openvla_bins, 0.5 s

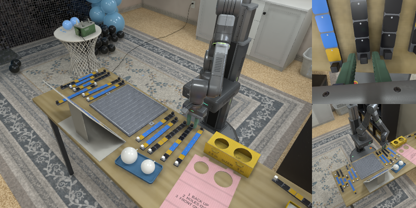R 180 101 1162, -3 77 64, -81 -39 44, 27. Base. Camera 841, 2 -77 -64

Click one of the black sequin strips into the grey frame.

128 124 125 128 128 128 0 128 128 128
